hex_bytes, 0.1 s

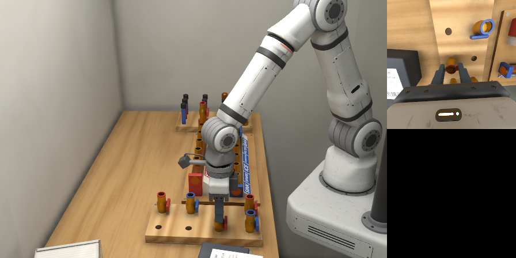R 51 671 896, 0 100 0, 8 0 100, 33. Base. Camera 749, -1 43 90, 100 2 0

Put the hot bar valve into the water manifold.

800800800800800800C62800800800
